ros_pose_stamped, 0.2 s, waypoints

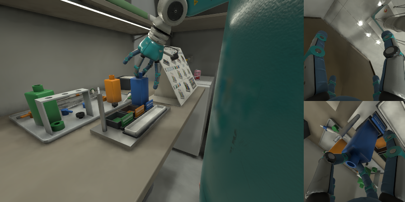R 393 -451 153, 53 0 -85, -2 100 -2, 17, tips 0 -18 122, 76 0 121, 0 12 123, -76 0 121. L 358 397 277, 0 0 -100, 0 -100 0, 126, tips 0 73 123, 73 0 123, 0 -73 123, -73 0 123. Base. Head -60 20. Camera 123 -80 218, 47 -81 -35, -86 -51 0
right_pose: {position: {x: 0.3928, y: -0.4515, z: 0.1528}, orientation: {x: -0.010, y: 0.961, z: -0.005, w: 0.276}}
right_gripper: {position: 0.0169}
right_thumb: {thumb_x: 0.0000, thumb_y: -0.0185, thumb_z: 0.1224}
right_index: {index_x: 0.0756, index_y: 0.0000, index_z: 0.1214}
right_middle: {middle_x: 0.0000, middle_y: 0.0118, middle_z: 0.1227}
right_ring: {ring_x: -0.0761, ring_y: 0.0000, ring_z: 0.1214}
left_pose: {position: {x: 0.3581, y: 0.3972, z: 0.2774}, orientation: {x: 1.000, y: 0.000, z: -0.001, w: 0.000}}
left_gripper: {position: 0.1261}
left_thumb: {thumb_x: 0.0000, thumb_y: 0.0727, thumb_z: 0.1231}
left_index: {index_x: 0.0728, index_y: 0.0000, index_z: 0.1231}
left_middle: {middle_x: 0.0000, middle_y: -0.0728, middle_z: 0.1231}
left_ring: {ring_x: -0.0728, ring_y: 0.0000, ring_z: 0.1231}
base: {forward: 0.0000, left: 0.0000, turn_left: 0.000}
head: {pan: -1.039, tilt: 0.357}

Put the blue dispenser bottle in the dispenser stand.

right_pose: {position: {x: 0.3911, y: -0.4525, z: 0.1388}, orientation: {x: -0.011, y: 0.962, z: -0.002, w: 0.274}}
right_gripper: {position: 0.0026}
right_thumb: {thumb_x: 0.0000, thumb_y: -0.0017, thumb_z: 0.1135}
right_index: {index_x: 0.0752, index_y: 0.0000, index_z: 0.1215}
right_middle: {middle_x: 0.0000, middle_y: -0.0122, middle_z: 0.1067}
left_pose: {position: {x: 0.3583, y: 0.3973, z: 0.2774}, orientation: {x: 1.000, y: 0.000, z: 0.000, w: 0.000}}
base: {forward: 0.0003, left: 0.0000, turn_left: 0.000}
